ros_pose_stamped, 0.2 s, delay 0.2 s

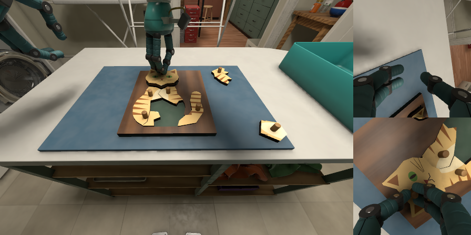R 539 42 57, -13 2 -99, -84 53 12, 1, tips 0 -10 145, 12 8 147, -12 8 147. L 499 286 141, 60 1 -80, 76 -30 57, 26, tips 0 22 146, 12 -21 147, -12 -21 147. Base. Head 0 50. Camera 185 0 239, 64 0 -77, 0 -100 0
right_pose: {position: {x: 0.5391, y: 0.0423, z: 0.0573}, orientation: {x: 0.482, y: -0.874, z: -0.040, w: 0.055}}
right_gripper: {position: 0.0009}
right_thumb: {thumb_x: 0.0000, thumb_y: -0.0098, thumb_z: 0.1451}
right_index: {index_x: 0.0115, index_y: 0.0079, index_z: 0.1467}
right_middle: {middle_x: -0.0115, middle_y: 0.0084, middle_z: 0.1465}
left_pose: {position: {x: 0.4989, y: 0.2858, z: 0.1408}, orientation: {x: 0.764, y: 0.561, z: 0.259, w: 0.184}}
left_gripper: {position: 0.0261}
left_thumb: {thumb_x: 0.0000, thumb_y: 0.0220, thumb_z: 0.1459}
left_index: {index_x: 0.0115, index_y: -0.0212, index_z: 0.1467}
left_middle: {middle_x: -0.0115, middle_y: -0.0212, middle_z: 0.1467}
base: {forward: 0.0000, left: 0.0000, turn_left: 0.000}
head: {pan: -0.001, tilt: 0.873}

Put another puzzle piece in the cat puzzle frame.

right_pose: {position: {x: 0.5388, y: 0.0430, z: 0.0535}, orientation: {x: 0.485, y: -0.872, z: -0.046, w: 0.053}}
right_gripper: {position: 0.0004}
right_thumb: {thumb_x: 0.0000, thumb_y: -0.0058, thumb_z: 0.1436}
right_index: {index_x: 0.0115, index_y: 0.0043, index_z: 0.1451}
right_middle: {middle_x: -0.0115, middle_y: 0.0048, middle_z: 0.1452}
left_pose: {position: {x: 0.4988, y: 0.2859, z: 0.1408}, orientation: {x: 0.764, y: 0.561, z: 0.259, w: 0.184}}
left_gripper: {position: 0.0264}
left_thumb: {thumb_x: 0.0000, thumb_y: 0.0221, thumb_z: 0.1459}
left_index: {index_x: 0.0115, index_y: -0.0212, index_z: 0.1468}
left_middle: {middle_x: -0.0115, middle_y: -0.0220, middle_z: 0.1465}
